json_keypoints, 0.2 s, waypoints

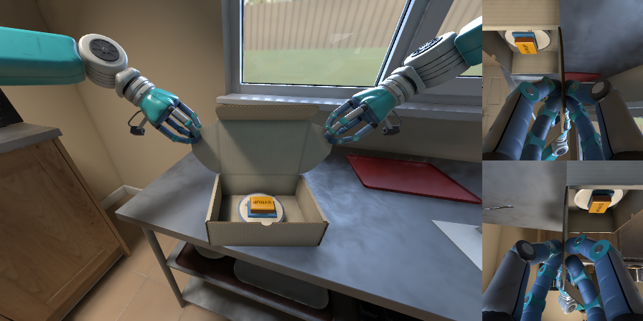R 532 -215 196, 5 71 -71, -70 53 48, 10, tips 0 -10 123, 12 0 123, 0 14 123, -8 0 124. L 533 111 192, 3 -70 -71, 71 52 -48, 3, tips 0 9 122, 8 0 123, 0 -8 123, -9 0 123. Base. Head 0 31. Camera 167 0 344, 86 0 -52, 0 -100 0
{"right": {"points": [526.4, -300.1, 280.2, 542.4, -223.1, 188.4, 521.5, -207.4, 202.8], "thumb": [0.0, -9.6, 123.3], "index": [11.7, 0.0, 123.4], "middle": [0.0, 13.6, 122.6], "ring": [-8.3, 0.0, 124.0]}, "left": {"points": [529.0, 195.2, 277.6, 541.2, 117.0, 186.6, 524.6, 104.9, 197.8], "thumb": [0.0, 8.9, 122.3], "index": [8.2, 0.0, 122.9], "middle": [0.0, -7.9, 123.3], "ring": [-8.7, 0.0, 122.9]}, "base": [0.0, 0.0, 0.000], "head": [0.001, 0.540]}

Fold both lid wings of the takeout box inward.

{"right": {"points": [526.3, -299.9, 280.0, 538.8, -220.4, 190.5, 524.8, -209.8, 200.1], "thumb": [0.0, 1.6, 118.3], "index": [-4.1, 0.0, 115.9], "middle": [0.0, 2.6, 117.0], "ring": [3.1, 0.0, 115.9]}, "left": {"points": [529.2, 195.6, 278.0, 540.3, 116.6, 187.9, 526.2, 106.2, 197.4], "thumb": [0.0, -1.0, 116.6], "index": [-7.7, 0.0, 112.9], "middle": [0.0, 8.9, 112.4], "ring": [7.4, 0.0, 112.7]}, "head": [-0.001, 0.540]}
